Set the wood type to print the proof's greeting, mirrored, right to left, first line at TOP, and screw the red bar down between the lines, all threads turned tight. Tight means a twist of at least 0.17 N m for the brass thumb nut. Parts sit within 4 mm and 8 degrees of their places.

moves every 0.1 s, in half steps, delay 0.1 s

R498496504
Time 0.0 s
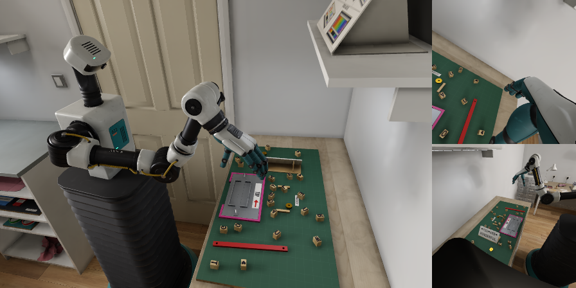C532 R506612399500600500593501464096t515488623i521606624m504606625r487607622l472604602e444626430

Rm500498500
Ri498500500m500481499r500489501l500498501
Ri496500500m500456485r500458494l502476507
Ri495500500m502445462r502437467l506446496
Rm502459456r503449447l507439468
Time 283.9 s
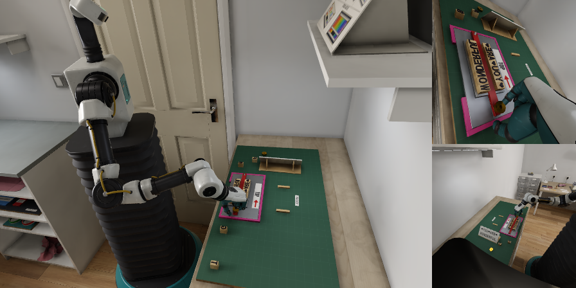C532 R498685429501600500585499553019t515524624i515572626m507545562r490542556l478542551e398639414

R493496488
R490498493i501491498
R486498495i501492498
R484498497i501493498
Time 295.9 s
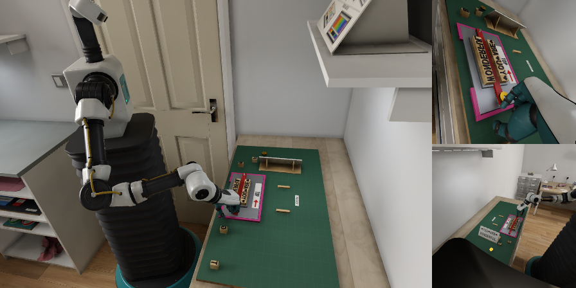C532 R492685427501600500585500552014t515525624i516564624m507544567r490541560l478540554e392635408

R497500518i499508501
R497500516i499509502
R499500516
R505500516i499509502
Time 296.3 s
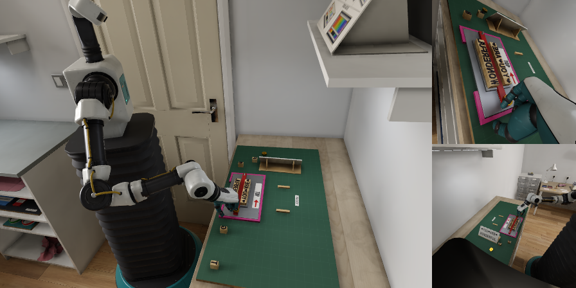C532 R491685430501600500585500552015t515525624i515565624m507544567r490541560l478540554e392636410

R511498517i499509501
R513496513i499508501
R513496513
R515496511i499509501
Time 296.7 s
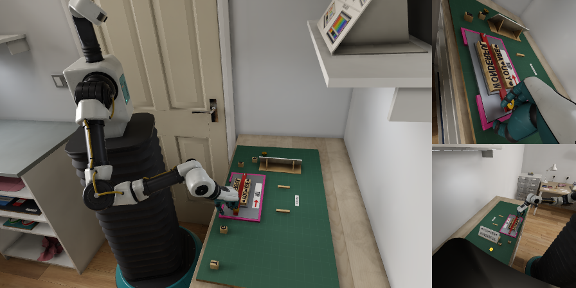C532 R491685432500600500585500553016t515525624i516567625m507544567r490541560l478540554e392638412

R514498505
R512498499i499501500
R512498497i499499500
R514498497i499498500
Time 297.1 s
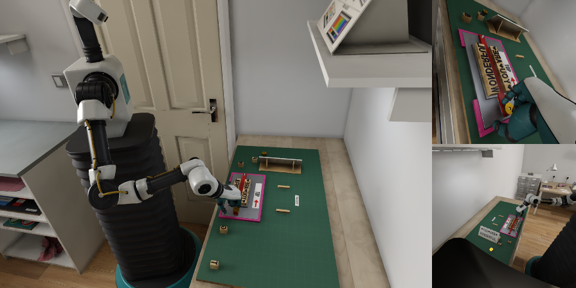C532 R494685433501600500585500553020t515525624i515575626m507544567r490541560l478540554e394640415

R512498497i500496499
Ri500495499
Ri500495499
Ri500495499
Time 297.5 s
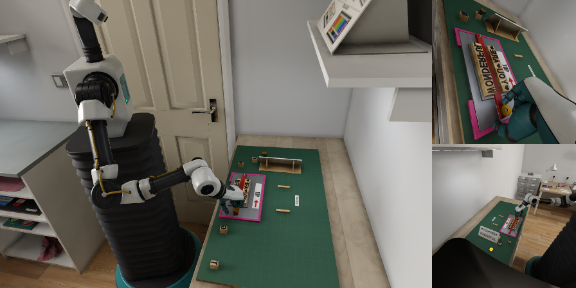C532 R496685433501600500585500553019t515524624i515573626m507544567r490541560l478540554e397640416

R500496500i500495499
Ri500494499
R500496498
R502496494i501494499
R503496488i501493499
R505496486
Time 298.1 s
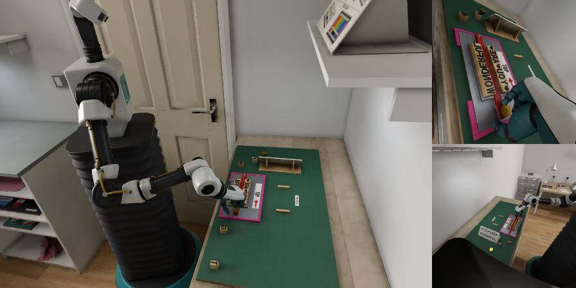C532 R496685433501600500585500553018t515524624i515571625m507544567r490541560l478540554e397640416

R505498484i499492499
R507498482
R505498480i499490498
R497498484
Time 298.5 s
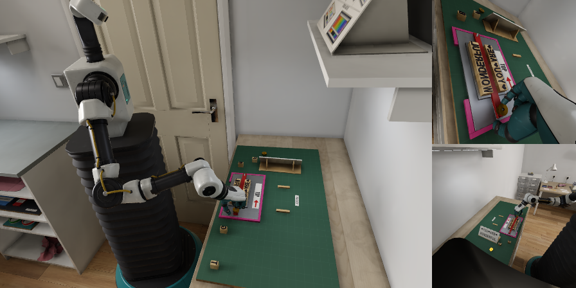C532 R498685431501600500585499553019t515524624i515572626m507544567r490541560l478540554e398639415

R491498487i501489498
R489496491
R490496493
R488496495i501491498
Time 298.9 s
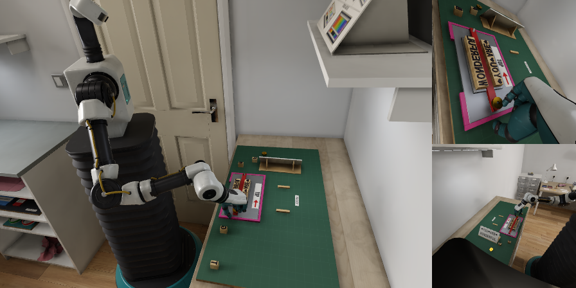C532 R498685427501600500585499552017t515524624i514569625m507544567r490541560l478540554e398638413

R484498497
R482498503
R484498505i501500500m500500501r500500501
R484498507i500502501
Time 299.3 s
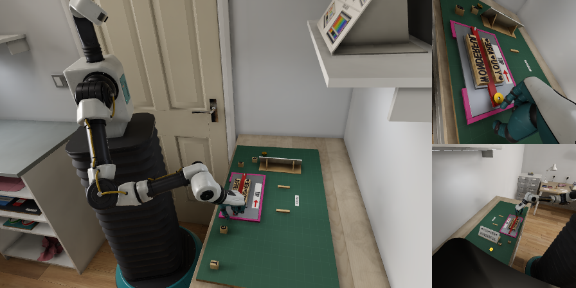C532 R496685426501600499585500552014t515524624i516562624m507544567r490541560l478540554e396636410

R486498505i500504501
R488498507i499505501
R491498511i499505501
R491498515i500506501
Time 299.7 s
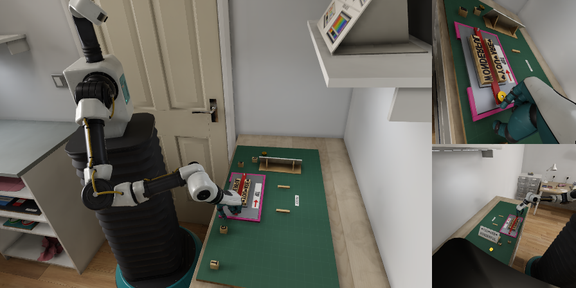C532 R493685426501600500585500552014t515525624i515563624m507544568r490541561l478540554e393635408

R491498517i500506501
R491500519i500507501
R495500518i499508501
R499500516i499508501
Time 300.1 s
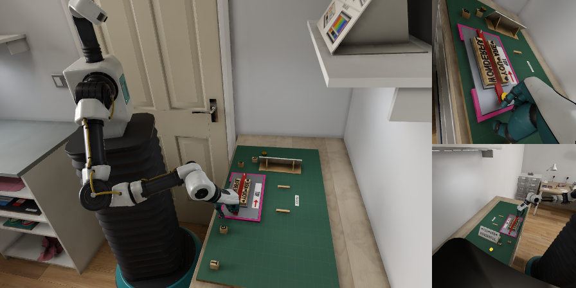C532 R491685428501600500585500552015t515525624i516565624m507544568r490541561l478540554e392635408

R503498516i499508501
R505498516i500509502
R507498518i499509502
R507498518i499510502
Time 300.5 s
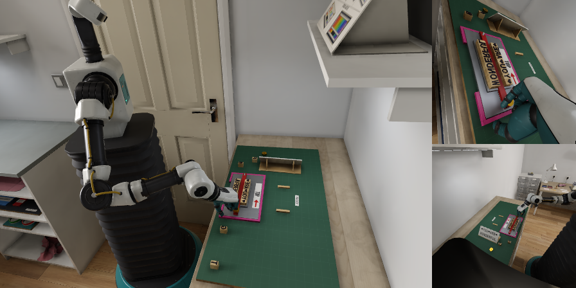C532 R491685430501600499585500552015t515525624i515565624m507544568r490541561l478540554e392637410

R511498515i499509501
R515496509
R516496505
R514498503i499502500
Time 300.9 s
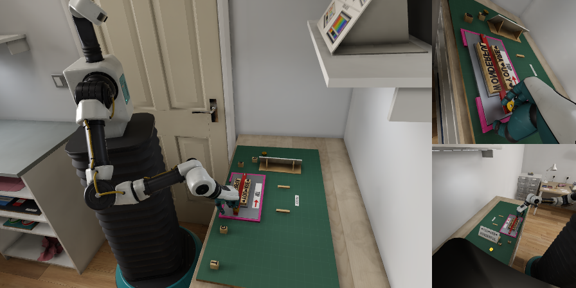C532 R492685433501600500585500553019t515525624i515574626m507544568r490541561l478540554e393639413

R512498503i499500500
R514498501i499500500
R512498495i499498500
R510498493i500496499
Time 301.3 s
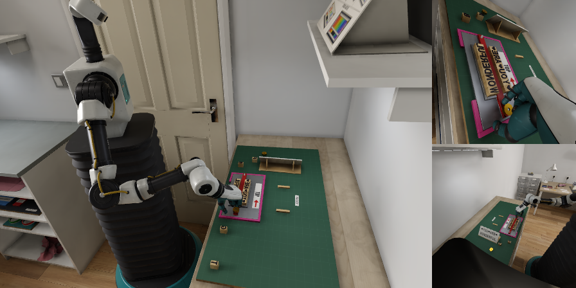C532 R495685433501600500585500553020t515524624i515574626m507544568r490541561l478540554e395640415

R507498492i500496499
R509498489i500495499
R509496489i500495499
R507496486i500494499
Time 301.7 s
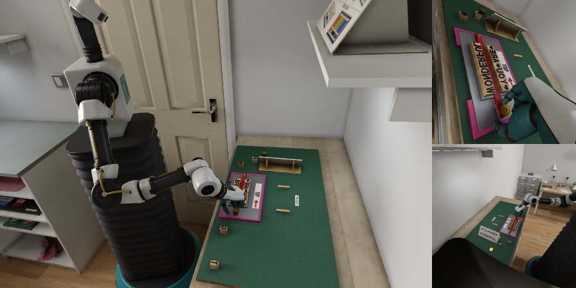C532 R496685432501600500585499553019t515524624i515573626m507544568r490541561l478540554e397640415

R503498484i500493499
R499498486i500492499
R497498488i500491499
R497498488i501490499
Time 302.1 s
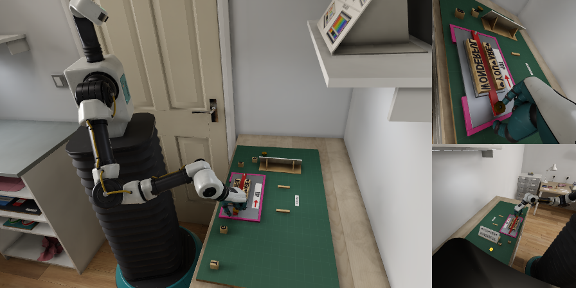C532 R498685429501600500585499553019t515524624i514573626m507544568r490541561l478540554e398639414

R495498488i501490499
R492496493
R486496495i501493498
R484498497
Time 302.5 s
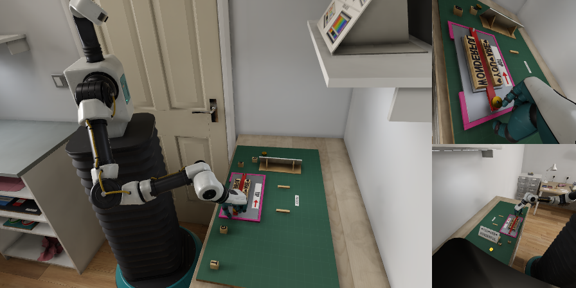C532 R498685427501600500585499552017t515524624i514569626m507544568r490541561l478540554e398638412

R482498499
R484498501i501499500l501500501
R486498505
R487498509i500501501
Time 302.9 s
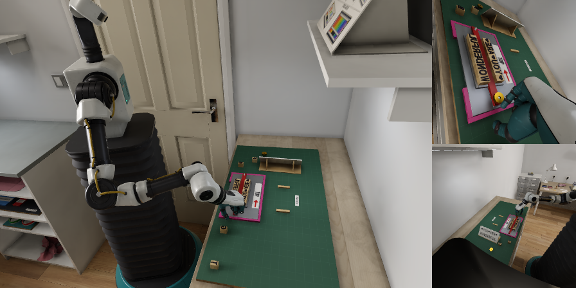C532 R495685426501600499585500552014t515525624i515564624m507544568r490541561l478540554e395636410

R489498511i500503501
R489498513i500504501
R487498513i500505501
R487498515i500506501
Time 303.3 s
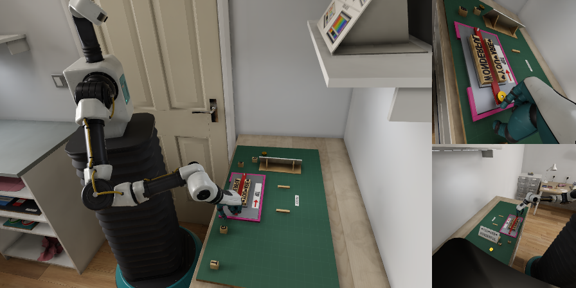C532 R493685426501600499585500552014t515525624i515563624m507544568r490541561l479540555e393635409

Ri500507501
Ri500507501
Ri500507501
R502500504i499507501
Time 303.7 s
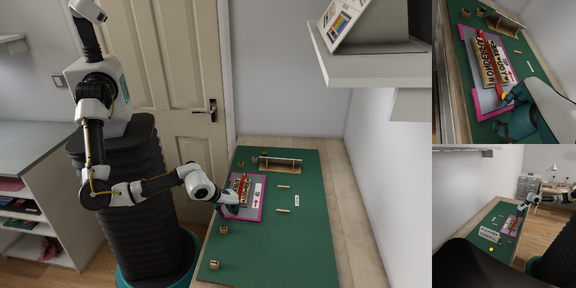C532 R491685428501600499585500552015t515525624i516565625m507544568r490541561l479540555e392635408

Rt500499500i499508501
R500494502t500498500i499511501m500500502r500500502l500500502
R496486498i499512501l500499503
R502480502t500498500i499512501r500500502
R515478509500496500500m499499504r500500502l501499502
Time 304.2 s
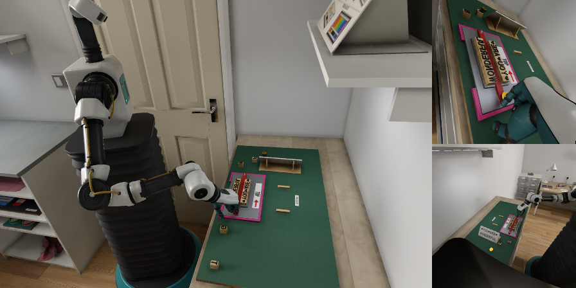C532 R491684427500600500585500552019t515523624i515570625m507544570r490541562l478540557e391634407

R529484518500494500500r500500502
R540492526500492502500i500501500m500500503l500500501
R540498526500492502500i500494500r500499501l500500501
R529502520500492500500m500500501r500499501
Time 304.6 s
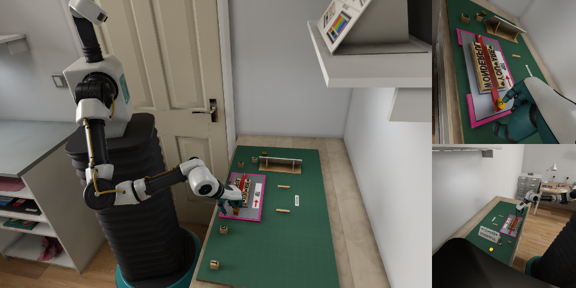C532 R495682429500600500583500555024t515522624i515578626m506543573r490541565l479539559e396636410

R517506511500494500500i500495499
R504512506500494500500
R500514504
R498514502i500499500
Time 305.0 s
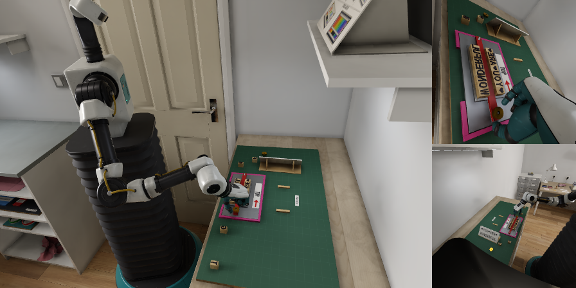C532 R499683432500600500581500559021t515522624i515572625m506543574r490540566l479539559e402640416

R500508502
hold
hold
hold
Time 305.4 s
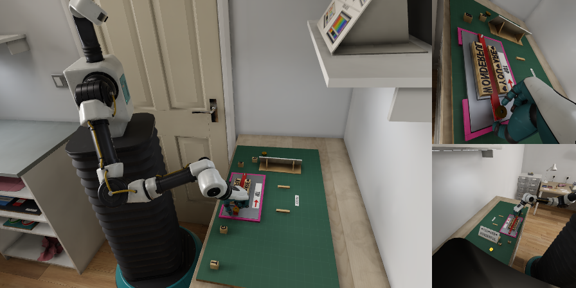C532 R499686432500600500580500560020t515522624i515571625m506543574r490540566l479539559e402640417

R498494502500506500500
R498494502500510500500
R498494504500512498500
R498494504500512498500
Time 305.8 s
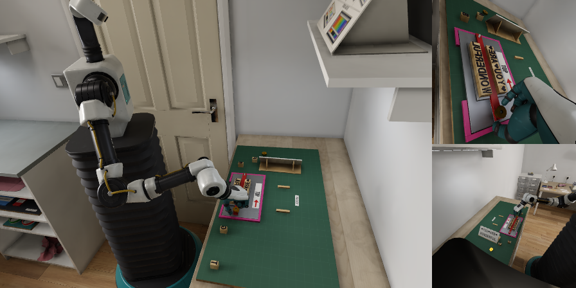C532 R499685432500600500583500556020t515522624i515571625m506543574r490540566l479539559e401641417

hold
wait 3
Rt500504500i500496500m500500499l500500499
R496496500t500502500i500498500m500501500l500501500
R492496498t500504500i500497500
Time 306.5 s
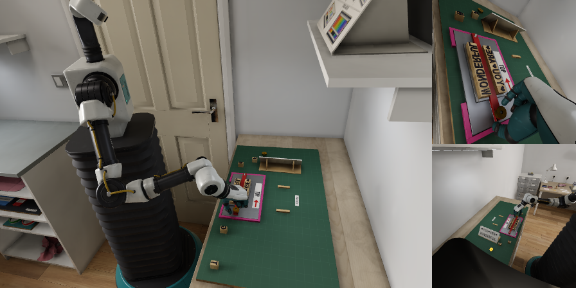C532 R499685432501600500585499553019t515523624i515571625m506543574r490540566l479539559e400641417

R490496497t500499500i500501500m500500501l500500501
R488498495t500503499i500496499m500499500l501500500
R490498493t500499500i500498500m500500501
R493498490
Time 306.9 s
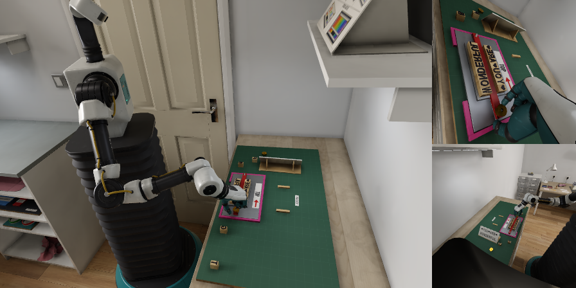C532 R498685432501600500585499553018t515525624i515572625m506543574r490540566l478539560e398640416

R497498488498502502500i501494500
R499500486
R501498484i500491499
R499498484i500489498
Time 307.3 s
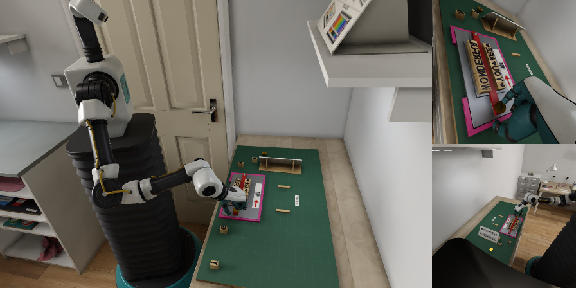C532 R498685430500600500585500552020t515525624i515575626m506544575r490540566l479539559e398639414

R495498486i500488498
R489498491i501489498
R488498493i502490498
R486498495i502490498
